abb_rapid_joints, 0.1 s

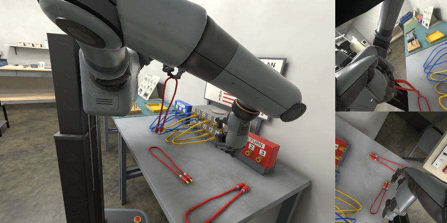R joints 108 101 -123 107 -51 70 -99, 433 -242 1058, -27 83 -50, 15 -47 -87, 30, tips 17 15 108, 27 78 109, 6 44 75, -13 40 67. L joints 117 41 -91 101 -30 115 42, 282 22 1204, -15 12 -98, 75 -63 -19, 0, tips 18 -32 108, 24 -49 109, 6 -45 63, -14 -43 56. Torso joints 686. Base. Camera 226 -708 1279, 7 95 -30, 100 -5 8
T_ROB_R: MoveAbsJ [107.7,100.6,-123.1,107.3,-51.0,70.3,-98.6], vmax, fine, tool0;
T_ROB_R: g_MoveTo 29.6;
T_ROB_R: Set_thumb [17.3,14.8,107.8];
T_ROB_R: Set_index [26.8,78.0,108.6];
T_ROB_R: Set_middle [5.6,43.9,74.6];
T_ROB_R: Set_ring [-13.1,40.2,66.9];
T_ROB_L: MoveAbsJ [117.3,40.7,-91.5,101.4,-29.5,115.0,41.5], vmax, fine, tool0;
T_ROB_L: g_MoveTo 0.0;
T_ROB_L: Set_thumb [18.1,-32.4,108.0];
T_ROB_L: Set_index [24.0,-48.5,109.0];
T_ROB_L: Set_middle [5.6,-45.1,63.5];
T_ROB_L: Set_ring [-13.6,-43.1,56.3];
Set_torso [685.6];
Set_base [0.0,0.0,0.0];

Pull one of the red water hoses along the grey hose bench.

T_ROB_R: MoveAbsJ [107.6,100.6,-123.1,107.3,-51.0,70.3,-98.7], vmax, fine, tool0;
T_ROB_R: g_MoveTo 29.5;
T_ROB_R: Set_thumb [17.4,14.4,107.6];
T_ROB_R: Set_index [27.4,77.5,108.5];
T_ROB_R: Set_middle [5.6,43.9,74.7];
T_ROB_R: Set_ring [-13.1,40.2,67.1];
T_ROB_L: Set_thumb [21.2,-53.7,96.7];
T_ROB_L: Set_index [23.0,-29.5,92.0];
T_ROB_L: Set_middle [5.6,-44.6,63.8];
T_ROB_L: Set_ring [-13.4,-42.5,56.6];
